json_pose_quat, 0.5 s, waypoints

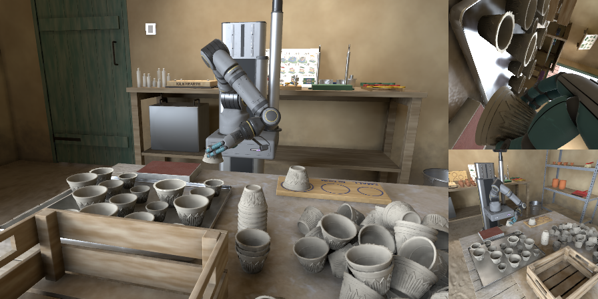R 415 -2 112, -26 -80 -54, 95 -32 2, 48, tips 13 8 105, 18 70 105, 3 67 105. Base. Camera 1384 247 379, -95 -21 -25, -22 98 0
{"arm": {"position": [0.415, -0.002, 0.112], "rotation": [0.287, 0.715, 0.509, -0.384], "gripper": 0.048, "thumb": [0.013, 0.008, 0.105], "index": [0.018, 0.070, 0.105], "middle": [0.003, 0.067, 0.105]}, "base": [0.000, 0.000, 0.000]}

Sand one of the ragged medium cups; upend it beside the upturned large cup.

{"arm": {"position": [0.440, 0.163, 0.134], "rotation": [0.384, 0.546, 0.688, -0.285], "gripper": 0.033, "thumb": [0.013, 0.023, 0.103], "index": [0.017, 0.060, 0.105], "middle": [0.003, 0.062, 0.104]}}
